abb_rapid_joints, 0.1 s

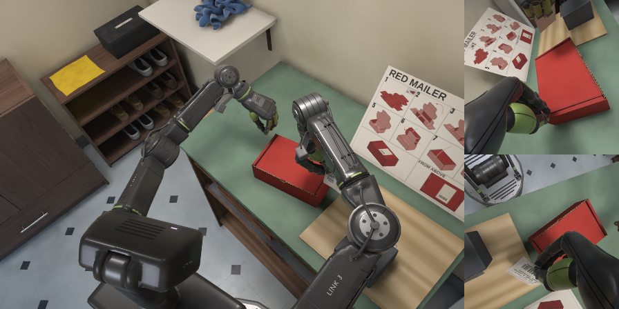R joints 104 13 -86 67 97 -104 -51, 526 -96 198, 19 -63 -75, -20 73 -66, 0, tips 15 43 123, 21 54 125, 5 54 125, -12 49 122, -27 51 109. L joints 82 24 -54 49 94 -89 -56, 615 160 137, 0 -1 -100, -19 98 -1, 0, tips 15 -43 124, 22 -52 126, 4 -50 125, -13 -51 121, -28 -53 109. Torso joints 316. Base. Camera 16 -304 1025, 41 45 -79, 56 -81 -17
T_ROB_R: MoveAbsJ [104.3,12.9,-86.2,67.0,96.5,-103.8,-51.4], vmax, fine, tool0;
T_ROB_R: g_MoveTo 0.0;
T_ROB_R: Set_thumb [15.4,42.8,122.8];
T_ROB_R: Set_index [20.5,53.7,125.2];
T_ROB_R: Set_middle [4.6,53.8,124.7];
T_ROB_R: Set_ring [-12.5,49.0,121.9];
T_ROB_R: Set_little [-27.0,51.3,109.3];
T_ROB_L: MoveAbsJ [82.3,24.3,-53.8,49.0,94.4,-89.0,-56.4], vmax, fine, tool0;
T_ROB_L: g_MoveTo 0.0;
T_ROB_L: Set_thumb [14.6,-42.9,124.2];
T_ROB_L: Set_index [21.7,-52.4,126.0];
T_ROB_L: Set_middle [4.3,-50.3,125.3];
T_ROB_L: Set_ring [-12.7,-51.2,121.4];
T_ROB_L: Set_little [-27.8,-52.7,109.2];
Set_torso [316.2];
Set_base [0.0,0.0,0.0];

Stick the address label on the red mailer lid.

T_ROB_R: MoveAbsJ [104.8,10.2,-87.7,68.2,95.1,-102.2,-62.6], vmax, fine, tool0;
T_ROB_R: g_MoveTo 0.3;
T_ROB_R: Set_thumb [16.6,53.1,119.0];
T_ROB_R: Set_index [20.3,48.1,122.7];
T_ROB_R: Set_middle [4.0,50.9,123.5];
T_ROB_R: Set_ring [-12.5,48.9,121.9];
T_ROB_R: Set_little [-27.0,51.2,109.3];
T_ROB_L: Set_thumb [14.6,-45.7,123.3];
T_ROB_L: Set_index [20.9,-49.4,124.9];
T_ROB_L: Set_middle [4.6,-49.9,124.5];
T_ROB_L: Set_ring [-12.7,-51.6,121.4];
T_ROB_L: Set_little [-27.8,-53.1,109.2];
